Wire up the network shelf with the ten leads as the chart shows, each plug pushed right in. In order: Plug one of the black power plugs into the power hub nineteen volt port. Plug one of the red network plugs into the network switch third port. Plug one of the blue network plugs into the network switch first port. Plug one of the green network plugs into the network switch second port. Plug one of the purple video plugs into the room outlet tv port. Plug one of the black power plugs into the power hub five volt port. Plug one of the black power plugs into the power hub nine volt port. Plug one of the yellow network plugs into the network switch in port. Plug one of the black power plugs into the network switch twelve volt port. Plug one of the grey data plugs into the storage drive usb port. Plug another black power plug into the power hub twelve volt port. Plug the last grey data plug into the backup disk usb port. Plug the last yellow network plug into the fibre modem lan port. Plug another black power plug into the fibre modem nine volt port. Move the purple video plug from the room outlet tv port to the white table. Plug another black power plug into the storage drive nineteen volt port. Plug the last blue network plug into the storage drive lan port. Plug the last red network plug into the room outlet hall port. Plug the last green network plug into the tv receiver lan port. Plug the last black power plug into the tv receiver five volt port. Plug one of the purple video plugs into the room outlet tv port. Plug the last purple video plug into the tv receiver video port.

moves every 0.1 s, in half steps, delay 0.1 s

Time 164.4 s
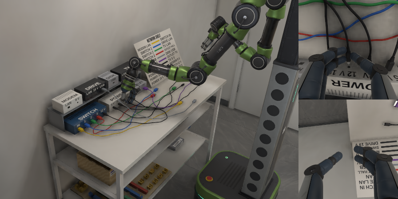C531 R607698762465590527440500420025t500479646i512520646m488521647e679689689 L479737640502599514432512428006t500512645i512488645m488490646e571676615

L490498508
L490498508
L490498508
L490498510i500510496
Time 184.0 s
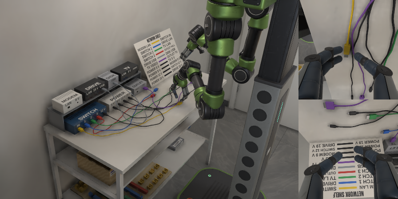C531 R566698714464590526442500419025t500479646i512520646m488521647e640689643 L555735648505600506426500567024t500521645i512480647m488480647e578689548

L501538496502502500500
L501532496t500496500i500505500m500504500
L500520498t500495500m500505500
Lt500495500i500506500m500505500
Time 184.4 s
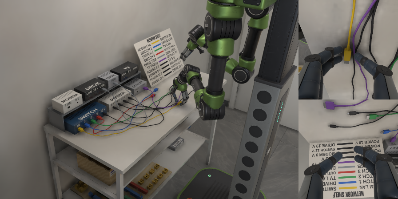C531 R566698714464590526442500419025t500479646i512520646m488521647e640689643 L555741648505600506427500568020t500519645i512482647m488482647e578689547

Lt500495500i500505500m500505500
Lt500495500i500505500m500505500
Lt500501500i500505500m500501500
Lt500495498i500504499m500504498
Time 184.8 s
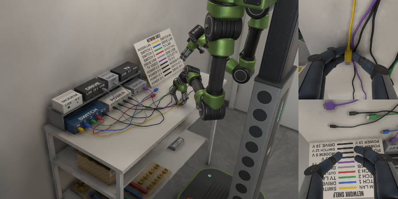C531 R567698714464590526442500419025t500479646i512520646m488521647e640689643 L555741648505600506427499568013t500516646i512485647m488486647e578689547

Lt500487495i500510497m500510496
Lt500481492i500515494m500515494
Lt500480491i500515494m500516494
L501504496m500515494
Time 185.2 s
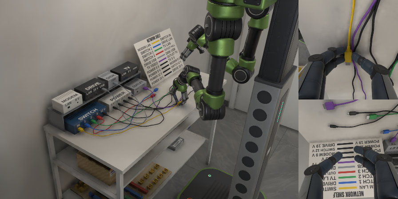C531 R566698714464590526442500419025t500479646i512520646m488521647e640689643 L555741648505600506427499568011t500514645i512486646m488487646e578689547

L503490497500496500500
L502474492500490500500
L497460467500470500500
L493452439500448500500t500487494i500511496m500511496
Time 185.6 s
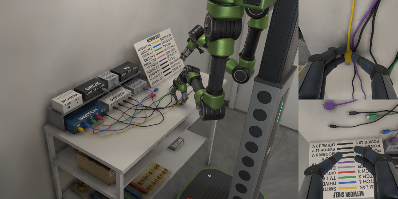C531 R566698714464590526442500419025t500479646i512520646m488521647e640689643 L555740648505600506426499567010t500514645i512486646m488487646e578689547

L490458409500430500500t500487495
L485466394500420500500t500485494i500512496m500512496
L478476382500416500500t500483493i500514495m500514495
L464480377500414500500t500482492i500515494m500515494
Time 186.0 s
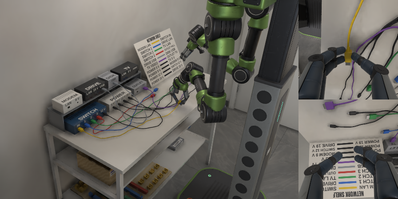C531 R567698714464590526442500419025t500479646i512520646m488521647e640689643 L553733634503600508406500535010t500514645i512486646m488487647e579687537

L446484369502414500500m500516493
L428484365502416502500
L411488361502422502500
L401488360503426503500
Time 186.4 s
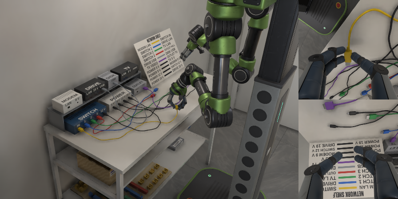C531 R566698714464590526442500419025t500479646i512520646m488521647e640689643 L546731617499599510400500496010t500513645i512486647m488487647e583685528

L394490361503428503500
L392490363503430503500
L392492363503430505500
L389492364503430505500
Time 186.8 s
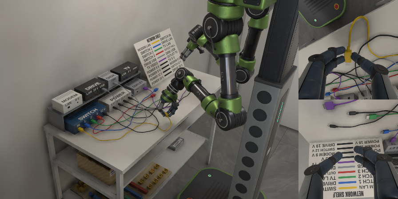C531 R566698714464590526442500419025t500479646i512520646m488521647e640689643 L528729593494599511412500453010t500513645i512486647m488487647e599682526

L381488372503434505500
L370484386502442502500
L356478414500456500500
L343470444500472500500
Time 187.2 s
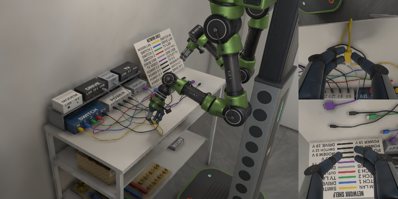C531 R567698714464590526442500419025t500479646i512520646m488521647e640689643 L512728576490599511430501429010t500513645i512486647m488487647e603684536

L334464472498486498500
L329460494498496498500
L328456506499502496500
L329456510499504496500
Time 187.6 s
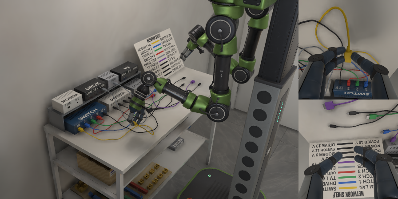C531 R566698714464590526442500419025t500479646i512520646m488521647e640689643 L484723569490599510439502421010t500513645i512486647m488487647e576689553

L331454513499504496500
L331454513498504498500
L330454515498506498500
L330454515499506496500
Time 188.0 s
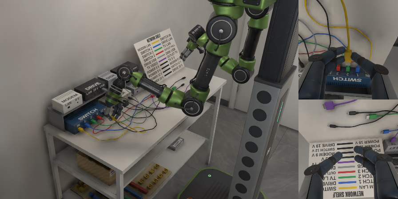C531 R566698714464590526442500419025t500479646i512520646m488521647e640689643 L461717571493599510437504422010t500513645i512486647m488487647e555686558

L332456515501506496500
L338460516501504496500
L362478522500504498500
L391496528
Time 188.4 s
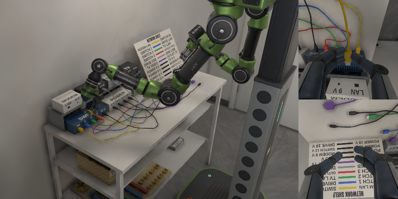C531 R566698714464590526442500419025t500479646i512520646m488521647e640689643 L434711573497599510435506424010t500513645i512486647m488487647e529675563

L428510529
L456514523
L480512516
L492506508
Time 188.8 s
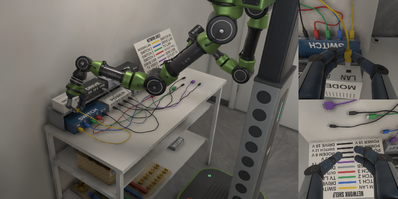C531 R566698714464590526442500419025t500479646i512520646m488521647e640689643 L419712577498600510434506425010t500513645i512486647m488487647e515664566

Lt500488495i500512495m500511495
hold
hold
Lm500511496
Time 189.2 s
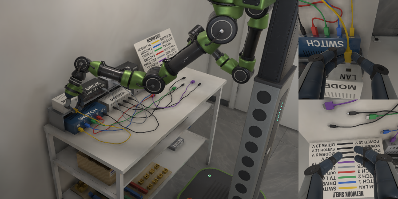C531 R566698714464590526442500419025t500479646i512520646m488521647e640689643 L418712578497599510434506425010t500514645i512486647m488487646e515664566

hold
L498498502500500498500
L493498503499500496500
L490498506
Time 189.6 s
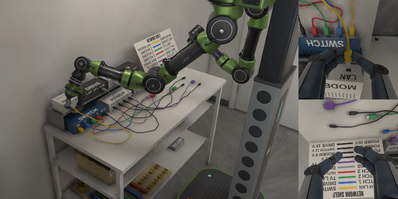C531 R566698714464590526442500419025t500479646i512520646m488521647e640689643 L418712578498599510434506425010t500514645i512486646m488487647e514663567

L490498506
L490498508
L490496508
L492498508
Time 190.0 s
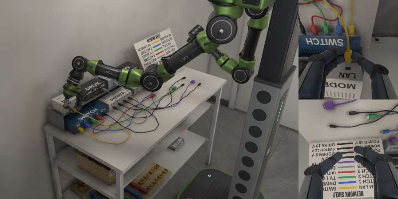C531 R566698714464590526442500419025t500479646i512520646m488521647e640689643 L415712579499600509434507425010t500514645i512486646m488487647e512660567

L492498508
L490496510
L490496510
L490496510
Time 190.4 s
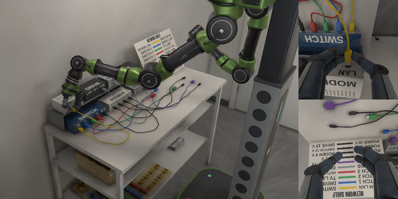C531 R566698714464590526442500419025t500479646i512520646m488521647e640689643 L414712580499600509434507425010t500514645i512486646m488487647e510659568

L492498508
L490498510t500486494i500513495m500513495
L487498511t500484493i500515494m500514494
L487500511t500482492i500516493m500516493
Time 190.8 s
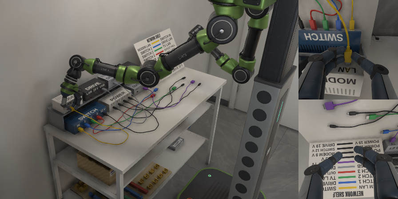C531 R566698714464590526442500419025t500479646i512520646m488521647e640689643 L412712581500600509435507425010t500514645i512486647m488487647e508656569

L487498513
L484498515t500483492
L482498516
L482498516
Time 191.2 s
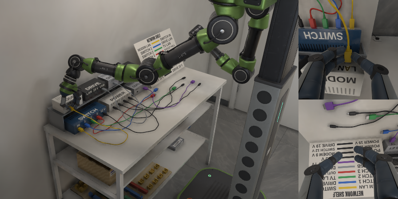C531 R567698714464590526442500419025t500479646i512520646m488521647e640689643 L411712582500600509435507425010t500513644i512486646m488487646e506653570

L480498516
L477498519
L475498521
L500500502502500502500
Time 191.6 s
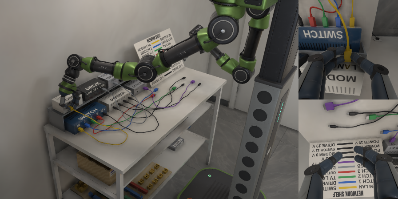C531 R567698714464589526442500419025t500479646i512520646m488521647e640689643 L411712582501600509435507425010t500513644i512485647m488486646e504651570

hold
hold
hold
hold
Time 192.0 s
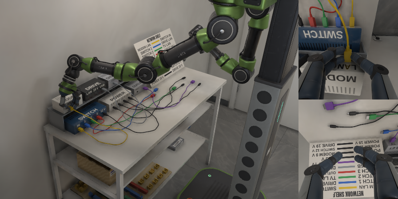C531 R566698714464590526441500419025t500479646i512520646m488521647e640689643 L411712582501600509434507425010t500513644i512485647m488486646e506653570

hold
L499498506502500502500t500490496i500509497m500509497
L501498504t500499500i500501500m500501500
Lt500501500i500499500m500499500
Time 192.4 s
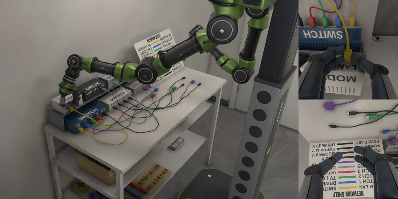C531 R566698714464590526441500419025t500479646i512520646m488521647e640689643 L411712582500600509434507425010t500513644i512485647m488486646e506653570

L503496503t500502500i500498500m500497500
L506484499500502502500t500503500i500497500m500496500
L515470497500504502500t500503500i500497500m500496500
L541456507502512502500m500496500
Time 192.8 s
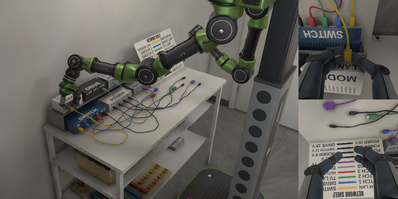C531 R566698714464590526441500419025t500479646i512520646m488521647e640689643 L411712582500600509434507425017t500517645i512482647m488483647e508655569

L573452521502522502500t500499500i500501500m500500499
L610466541502532502500t500499500m500501500
L634484561500536502500t500500501m500501500
L648498573500540500500t500502501
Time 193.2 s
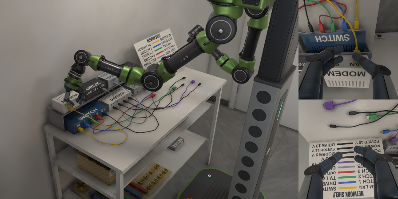C531 R566698714464590526441500419025t500479646i512520646m488521647e640689643 L422705586499599510426506433018t500517645i512482647m488482646e520667569

L652506580500540500500
L654506582500542500500
L654508582500542500500
L656508583502542500500
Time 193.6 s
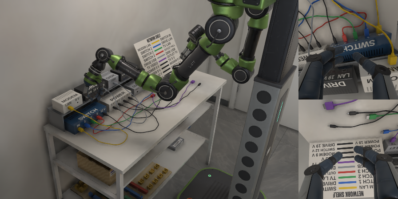C531 R566698714464590526442500419025t500479646i512520646m488521647e640689643 L445706599500600510413505451019t500519646i512482647m488482646e538678570

L654508580502540500500
L654508580502540500500
L654508582500540500500
L654510582500542500500
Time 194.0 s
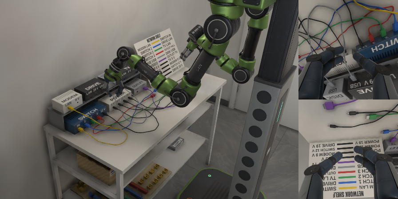C531 R566698714464590526442500419025t500479646i512520646m488521647e640689643 L468707612501599510404504471019t500519646i512482647m488482646e554684568

L654510582500542500500
L652510580502542500500
L652508580502540500500
L652508580502540500500
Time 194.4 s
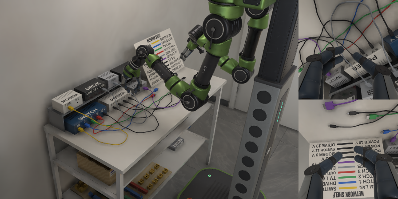C531 R566698714464590526442500419025t500479646i512520646m488521647e640689643 L489709624502600509401503490019t500519646i512482647m488482646e563687566

L654510582502540500500
L654510582502542500500
L652510582502542500500
L652508582502542500500
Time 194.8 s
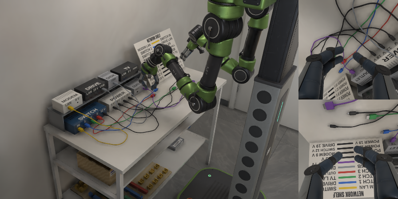C531 R566698714464590526442500419025t500479646i512520646m488521647e640689643 L515710639503600509401502515019t500519646i512482647m488482646e572688562

L652508582502540500500
L654508582502540500500
L652508582502540500500
L642508578502538500500
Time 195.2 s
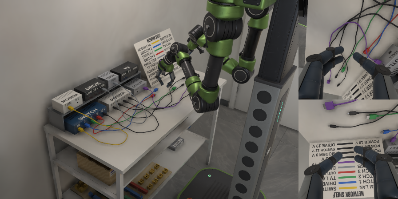C531 R566698714464590526442500419025t500479646i512520646m488521647e640689643 L538712652504600509407500536019t500519646i512482647m488482646e575688564

L628508568502534500500
L601508554502528500500
L572508537500520500500
L543504520
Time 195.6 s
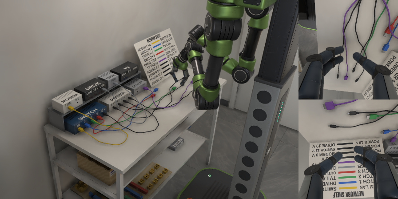C531 R567698714464590526442500419025t500479646i512520646m488521647e640689643 L557713662504600508415499552019t500519646i512482647m488482646e576687568

L521502509
hold
hold
hold
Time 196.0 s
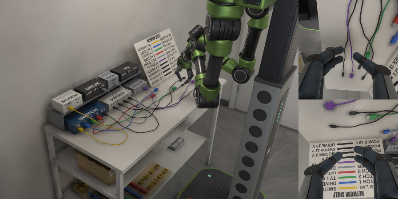C531 R566698714464590526442500419025t500479646i512520646m488521647e640689643 L561713664505600508416500555019t500519646i512482647m488482646e577687569

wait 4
L498500498
hold
hold
hold
B500499501
B500493501
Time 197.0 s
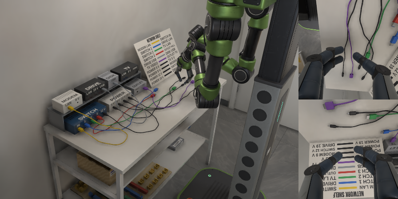C531 R566698714464590526442500419025t500479646i512520646m488521647e640689643 L560714664505600508416500555019t500519646i512482647m488482646e577687569

B499482500
L504498501 B499469500
B499458500
B499449500
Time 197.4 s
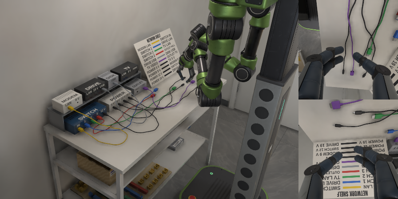C531 R571698721464590527442501419025t500479646i512520646m488521647e644689649 L565713671505600508416500555019t500519646i512482647m488482646e581687575

B498443500
B498440500
B498442500
B499446500
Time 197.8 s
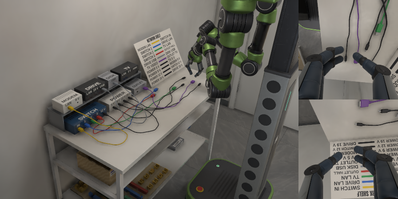C531 R587698741464590526442500419025t500479646i512520646m488521647e658689667 L581713691505600508416500555019t500519646i512482647m488482646e595687593

B499452500
B499461500
B499473500
B499486500
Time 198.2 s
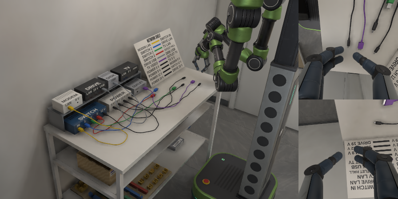C531 R600698758464590526442500419025t500479646i512520646m488521647e672689686 L594714708505600507416500555019t500519646i512482647m488482646e609687611

hold
hold
hold
hold
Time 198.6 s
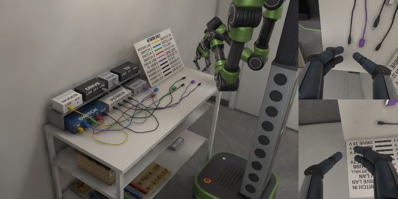C531 R599698757464590526442501419025t500479646i512520646m488521647e673689687 L593713707505600508416500555019t500519646i512482647m488482646e610687612

hold
hold
hold
hold
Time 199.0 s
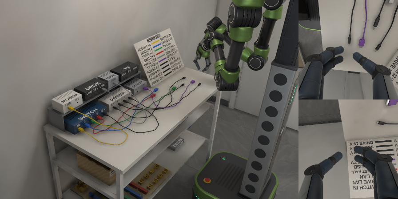C531 R600698758464590526442500419025t500479646i512520646m488521647e673689687 L594714708505600508416500555019t500519646i512482647m488482646e610687612

L499500496
L498510498
L496528501
L489560502
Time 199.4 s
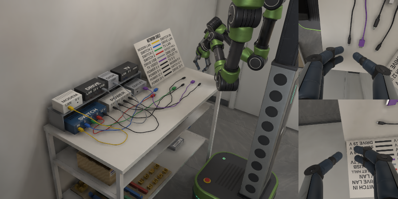C531 R600698758464590526442500419025t500479646i512520646m488521647e673689687 L594715708505600508416500555019t500519646i512482647m488482646e610687612

L485586503498500502500
L487592501
L492580500
L496558499
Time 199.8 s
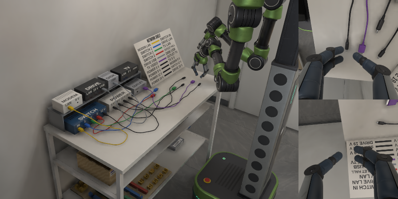C531 R600698758464590526442500419025t500479646i512520646m488521647e673689687 L592728708505600506416500555019t500519646i512482647m488482646e610688610

L498538498
L500520498
hold
hold
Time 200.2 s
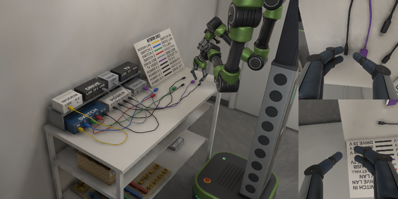C531 R600698758464590526442500419025t500479646i512520646m488521647e673689687 L591733708504600507416500555019t500519646i512482647m488482646e610688609

L500500498
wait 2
L506512499
L512526503
L514538503
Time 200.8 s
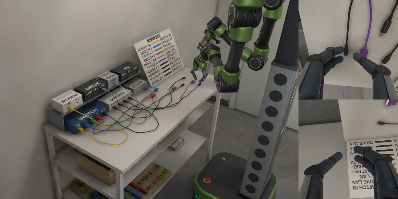C531 R600698758464590526442500419025t500479646i512520646m488521647e673689687 L591733708504600507416500555019t500519646i512482647m488482646e610688609

L510540502
L504538499
L502532498
L500522498
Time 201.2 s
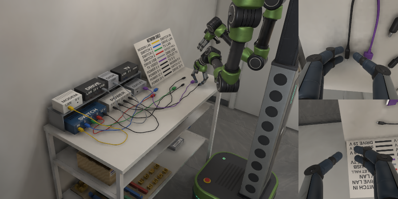C531 R600698758464590526442500419025t500479646i512520646m488521647e673689687 L593739709504600506416500555019t500519646i512482647m488482646e610688609

hold
hold
Lt500496500i500504500m500503500
Lt500495500m500504500
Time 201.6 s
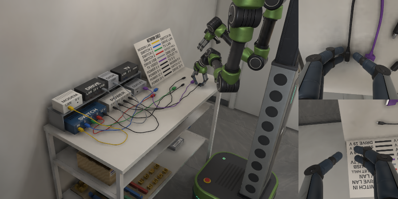C531 R600698757464590526442500419025t500479646i512520646m488521647e673689687 L593741709504600507416500555019t500519646i512482646m488483646e610688610

Lt500495500m500504500
Lt500495500i500504500m500504500
Lt500495500m500504500
Lt500495500i500504501m500504500
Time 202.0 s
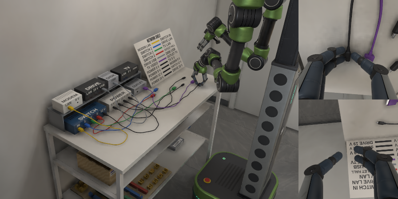C531 R600698758464590526442500419025t500479646i512520646m488521647e673689687 L593741709504600507416500555011t500514646i512486646m488487646e610688610

L503508495500502498500t500499499i500499500m500501500
L503508495t500492496i500505498m500505497
Lt500485493i500509496m500511495
Lt500481491i500513495m500514494
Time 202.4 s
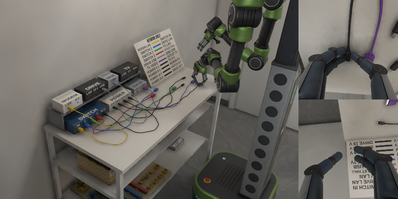C531 R600698758464590526442500419025t500479646i512520646m488521647e673689687 L593741709504600507417500555007t500512645i512487646m488488646e610688609

L501504496500500500500
L501496496
L501484494500498500500
L506462481500490500500
